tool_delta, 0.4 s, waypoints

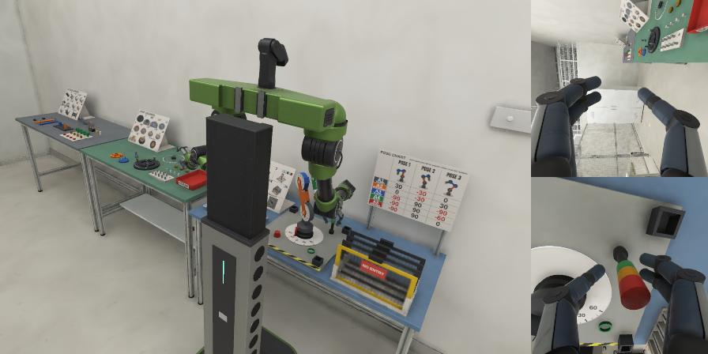R 437 973 1576, 12 99 2, 92 -10 -37, 46, tips 0 -29 146, 12 35 146, -12 35 146. L -428 667 1679, -65 7 75, 5 100 -6, 49, tips 0 34 146, 12 -33 146, -12 -32 146. Base. Camera 1842, 3 41 91, 100 -6 0

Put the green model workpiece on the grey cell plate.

R522495327494516497499t500497500i500497500m500496500 L499500500500500500499t500500500i500500500m500500500 B500500500
